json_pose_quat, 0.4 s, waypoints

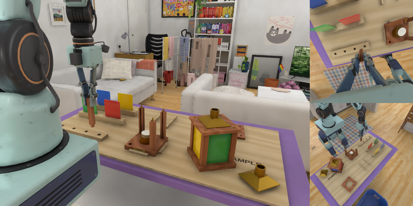R 385 168 157, 0 0 -100, 1 -100 0, 15. Base. Camera -166 -337 406, 85 40 -34, 42 -91 0
{"arm": {"position": [0.385, 0.168, 0.157], "rotation": [0.001, -1.000, -0.005, -0.002], "gripper": 0.015}, "base": [0.000, 0.000, 0.000]}

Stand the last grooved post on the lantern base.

{"arm": {"position": [0.383, 0.121, 0.153], "rotation": [-0.001, -0.974, 0.227, -0.002], "gripper": 0.000}}
